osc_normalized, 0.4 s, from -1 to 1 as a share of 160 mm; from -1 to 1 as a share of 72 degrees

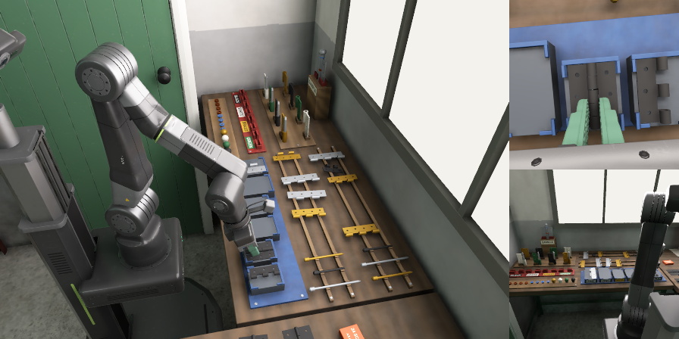R 382 -177 44, 30 0 -96, 0 -100 0, 12. Base. Camera 279 -835 881, 13 76 -64, 98 -18 -2

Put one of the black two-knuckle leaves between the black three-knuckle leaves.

[0.007, 0.002, 0.040, 0.000, 0.000, 0.000, 0.61, 0.000, 0.000, 0.000]
